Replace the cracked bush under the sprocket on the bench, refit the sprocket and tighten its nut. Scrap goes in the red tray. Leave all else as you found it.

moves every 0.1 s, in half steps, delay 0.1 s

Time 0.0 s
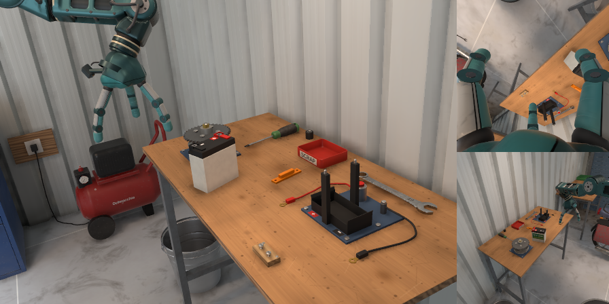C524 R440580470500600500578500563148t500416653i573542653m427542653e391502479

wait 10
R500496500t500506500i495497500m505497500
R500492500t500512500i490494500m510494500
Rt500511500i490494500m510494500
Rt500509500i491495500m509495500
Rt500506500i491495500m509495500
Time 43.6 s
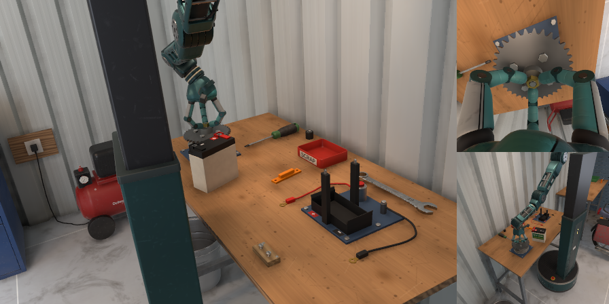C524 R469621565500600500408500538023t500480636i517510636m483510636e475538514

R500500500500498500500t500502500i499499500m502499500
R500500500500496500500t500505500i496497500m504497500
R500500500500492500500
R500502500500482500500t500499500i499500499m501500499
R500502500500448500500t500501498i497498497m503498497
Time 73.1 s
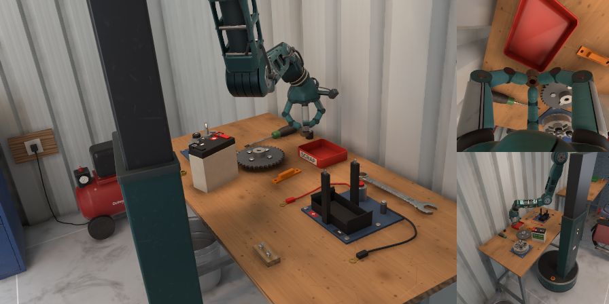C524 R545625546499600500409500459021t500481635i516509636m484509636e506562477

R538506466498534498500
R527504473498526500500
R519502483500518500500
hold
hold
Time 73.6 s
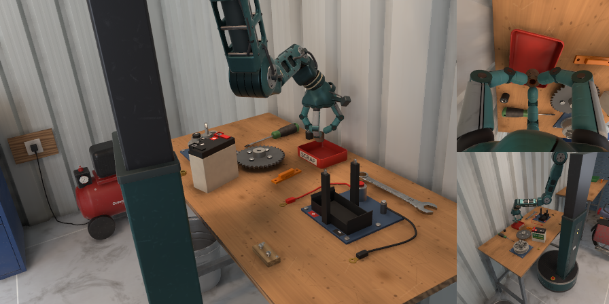C524 R554627538500600500401500485021t500481635i516509636m484509636e507562476

hold
hold
R500500500
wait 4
R502522496
R504544494498500500500
R504550496
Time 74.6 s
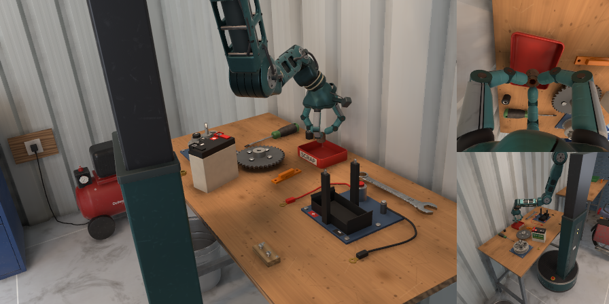C524 R555628538500600500401500486021t500481635i516509636m484509636e508562476

R502544500
R500536498i489493492
R500526498
R500512500
hold
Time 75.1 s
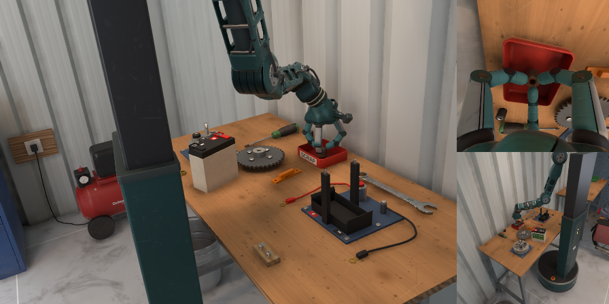C524 R555639537500600499401500485021t500481635i516509636m484509636e509561479

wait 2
Rt500503498i494496496m505497497
Rt500501500i499500500m501500500
Rt500499500i501500500m499500500
Rt500498500i502501500m498501500
Rt500497500i503502500m497502500
Rt500497500i504502500
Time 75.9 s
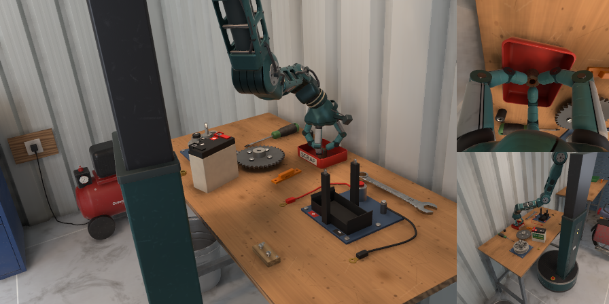C524 R555639537500600500401500486022t500480635i516509636m483510636e509561479

Rt500498501m498501500
hold
R500494500
R500482500
R500466500
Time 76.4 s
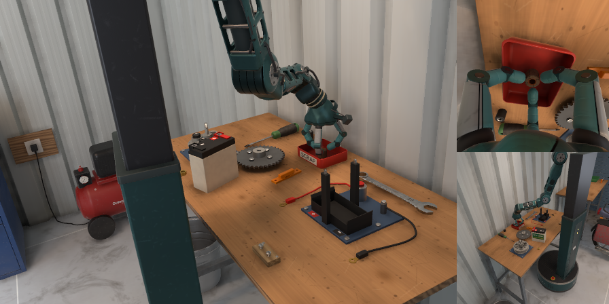C524 R555639537500600500401500486029t500477636i520511636m481511636e509561479

R500448502500502500500
R498440510502512500500
R495436526504524500500
R494438544506534498500
R491442554508536496500
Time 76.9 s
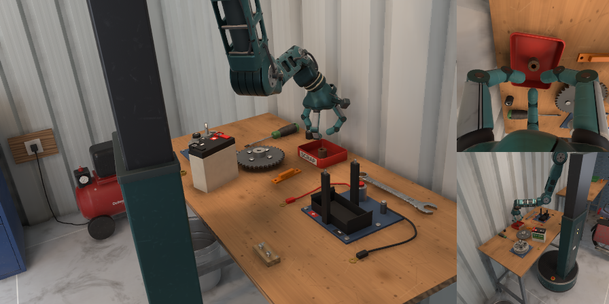C524 R555626539500600501400501494029t500477636i520511636m480511636e508561479

R489448560510536494500
R489450562512536495500
R487448563514534493500
R487446565514534491500
R487446569512534491500
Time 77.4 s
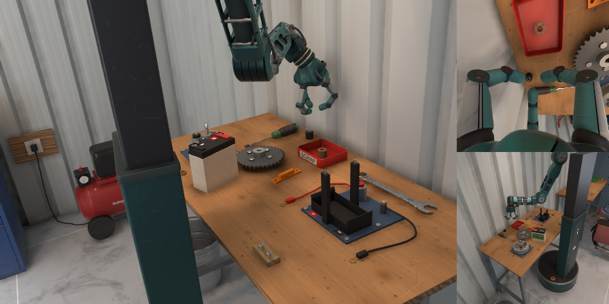C524 R552612555507599511404504527029t500477636i520511636m480511636e509556491

R486444575510534492500
R487450567506530494500
R489462554504522496500
R494476532502514498500
R497488512
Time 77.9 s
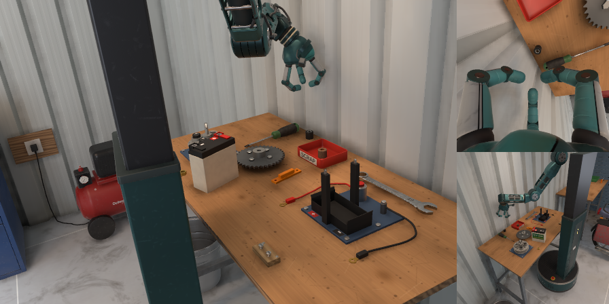C524 R549599573518597515415507553029t500477636i520511636m480511636e509546509

hold
R500498500500500500500
hold
hold
R500506500
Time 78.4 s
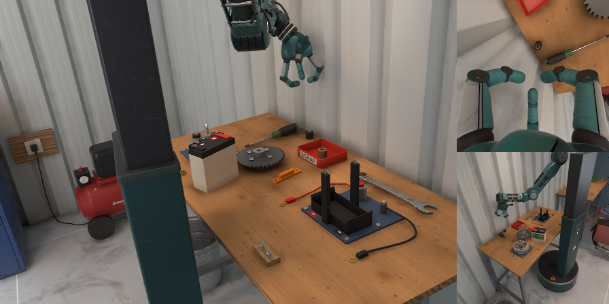C524 R549597574519597515417507555029t500477636i520511636m480511636e509544511

R500514498e500514500
R500528498e500530500
R500542498e500542500
R502552500e500544500
R500550502e500542500
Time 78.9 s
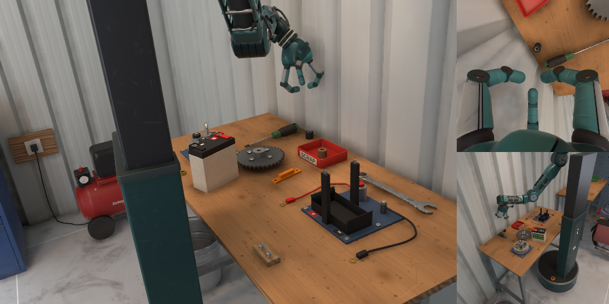C524 R549603574519597515417508555029t500477636i520511636m480511636e509549511

R500544502e500542500
R500542500e500542500
R500542498e500542500
R500540498e500542500
R500540500e500542500
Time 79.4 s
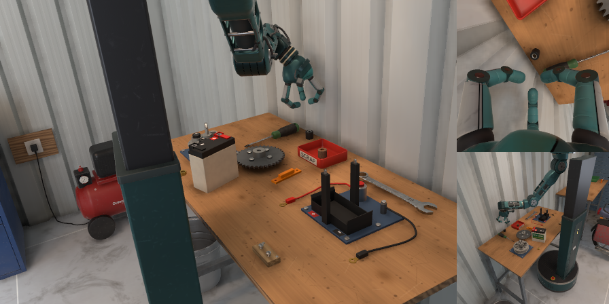C524 R549615574519597515417507555029t500477636i520511636m480511636e509560511

R500542500e500542500
R500542500e500542500
R500536500e500542500
R500526500e500540500
R500512500e500524500
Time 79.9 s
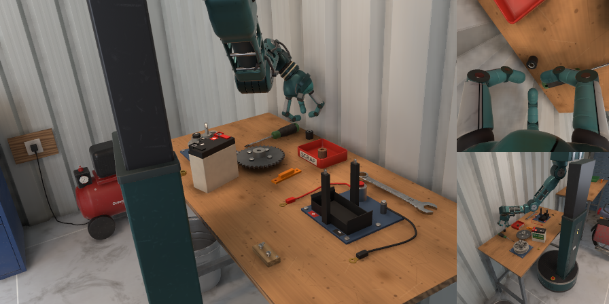C524 R549626574519597515417507555029t500477636i520511636m480511636e509571511

hold
hold
hold
hold
hold
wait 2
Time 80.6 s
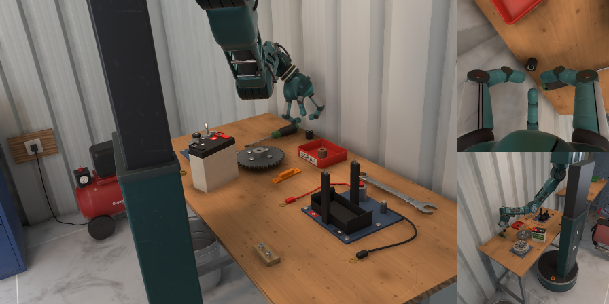C524 R549627574519597515417507555029t500477636i520511636m480511636e509574511

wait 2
R506524500t500499500i501501500m499501500
R512548503t500496500i504502500m496502500
R514558505
R512552507
R508542506
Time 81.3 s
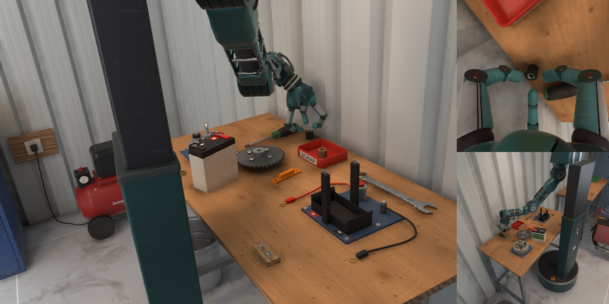C524 R551637575519597515417508555036t500474636i523513636m477513636e510573512

R506530504t500499500
R502516502
hold
hold
hold
Rt500506500i495497500m505497500
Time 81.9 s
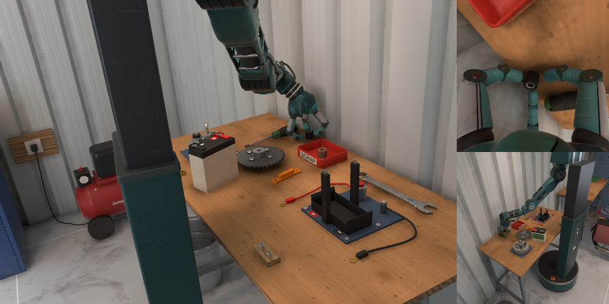C524 R552642576519597515417507555038t500473636i524514637m477513636e511570515

Rt500512500i490494500m509495500
Rt500512500i490494500m510494500
Rt500504500m504498500
Rt500498498i500500498m503498497
Rt500500496i498499496m506496494
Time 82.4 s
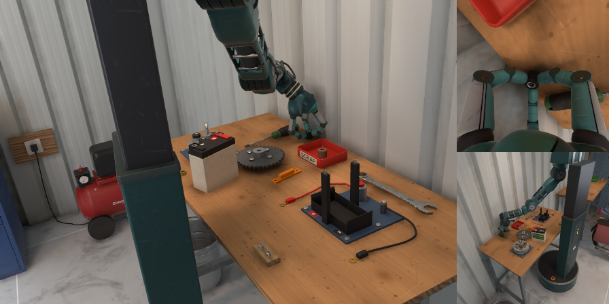C524 R552642576519597515417507555022t500480638i515508637m481511638e511570515

Rt500503495i497498495m508495493
R502500500t500504497i497498498m506496496
Rt500506498i496497498m508495497
Rt500504499i498499500m505497498
Rt500504499
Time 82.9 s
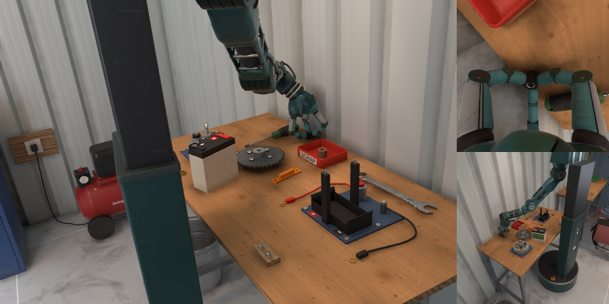C524 R552642576519597515417507555022t500479635i515508635m483510636e511570515

Rm505496497
Rm505496497
hold
hold
R496496490
R491494480
